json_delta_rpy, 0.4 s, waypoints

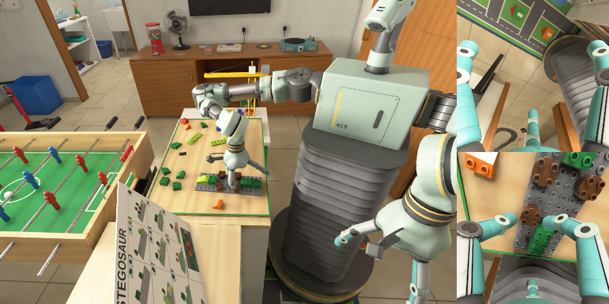R 326 -315 65, 0 0 -100, -98 -19 0, 96, tips 0 -32 146, 20 12 145, -98 56 127. L 529 137 260, 0 0 -100, 0 -100 0, 142, tips 0 82 147, 71 -41 147, -71 -41 147. Base. Camera 862 31 708, -64 -45 -62, -54 84 -5

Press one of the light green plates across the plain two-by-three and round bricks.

{"right": {"position": {"x": -0.1, "y": 0.0, "z": -0.1}, "grip": 0.73, "thumb": {"thumb_x": 0.0, "thumb_y": -1.7, "thumb_z": 0.0}, "index": {"index_x": 8.2, "index_y": 4.5, "index_z": 0.9}, "middle": {"middle_x": -0.2, "middle_y": 0.2, "middle_z": -0.3}}, "left": {"position": {"x": -0.1, "y": 0.1, "z": 0.0}}, "base": {"forward": 0.2, "left": -0.1, "turn_left": 0.0}}
